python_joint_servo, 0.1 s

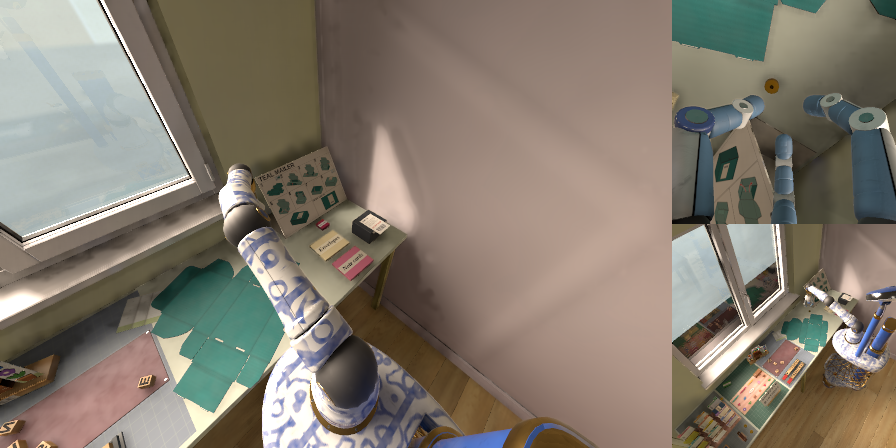R joints 1 63 -34 49 31 75 -34, 668 -151 890, 0 0 -100, 99 13 0, 42, tips 0 -29 146, 25 14 147, -25 14 147. Torso joints 508. Base. Head -46 44. Camera -2 91 1536, 50 -52 -70, -72 -69 0
arm.servo_j([0.010, 1.095, -0.597, 0.861, 0.545, 1.309, -0.595])
arm.gripper.move(0.042)
arm.move_thumb(0.000, -0.029, 0.146)
arm.move_index(0.025, 0.014, 0.147)
arm.move_middle(-0.025, 0.014, 0.147)
torso.move(0.508)
base.move(0.000, 0.000, 0.000)
head.move(-0.803, 0.767)

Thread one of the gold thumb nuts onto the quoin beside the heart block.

arm.servo_j([0.008, 1.095, -0.597, 0.861, 0.545, 1.308, -0.593])
arm.move_middle(-0.025, 0.014, 0.146)
base.move(0.000, -0.022, 0.000)
